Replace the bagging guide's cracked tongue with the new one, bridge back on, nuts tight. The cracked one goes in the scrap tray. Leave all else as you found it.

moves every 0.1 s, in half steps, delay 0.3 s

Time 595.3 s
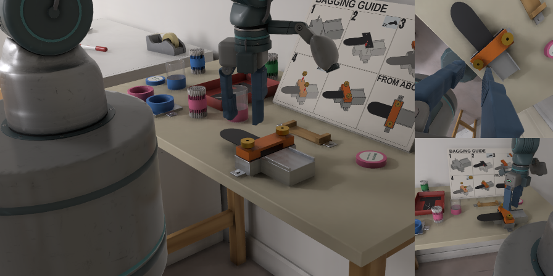C524 R516601500500600500593500464044e483449481

R497464501500474500500
R498484499
hold
R498498499500500500500
hold
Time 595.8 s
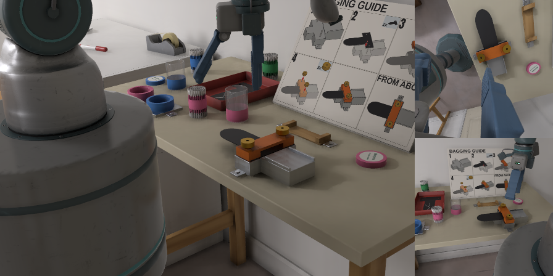C524 R515586500500600500600500501090e470441474

hold
hold
hold
hold
hold
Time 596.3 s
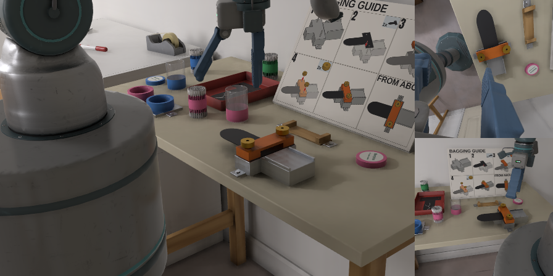C524 R515585500500600500600500502090e470441474

hold
hold
hold
hold
hold
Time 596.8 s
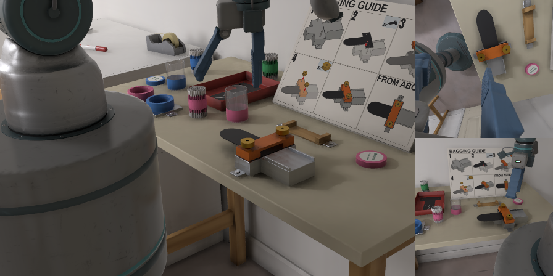C524 R515585500500600500600500502090e470441474

done
